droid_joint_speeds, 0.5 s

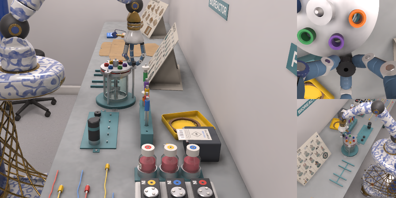R joints -27 33 -12 97 8 51 -36, 521 150 193, 0 -1 -100, 66 75 -1, 21, tips 0 -19 146, 16 8 146, -16 8 146. Torso joints 578. Base. Camera 705 -1297 668, -7 91 -41, 100 9 3

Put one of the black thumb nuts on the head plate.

[-0.38, 0.09, -0.53, 0.00, 0.39, 0.07, 1.95, 0.96, 0.000, 0.000, 0.000, 0.000, 0.000, 0.000, 0.000, 0.000, 0.000, 0.002, 0.000, 0.000, 0.000]
